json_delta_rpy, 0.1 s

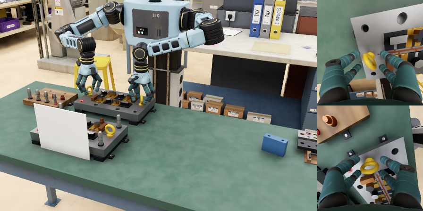R 421 -188 83, 2 0 -100, -92 40 -2, 43, tips 19 -30 131, 19 30 131, -19 30 131, -19 -30 131. L 422 87 85, 0 0 -100, -18 -98 0, 43, tips 19 29 131, 19 -30 131, -19 -30 131, -19 30 131. Base. Camera 1655 651 717, -84 -33 -44, -37 93 1

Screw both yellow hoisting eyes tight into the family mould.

{"right": {"position": {"x": -0.1, "y": 0.1, "z": 0.3}, "rotation": {"roll": -0.1, "pitch": -0.1, "yaw": 5.8}}, "left": {"position": {"x": -0.1, "y": 0.0, "z": 0.4}, "rotation": {"roll": -0.2, "pitch": 0.2, "yaw": 11.6}, "grip": 0.39}}
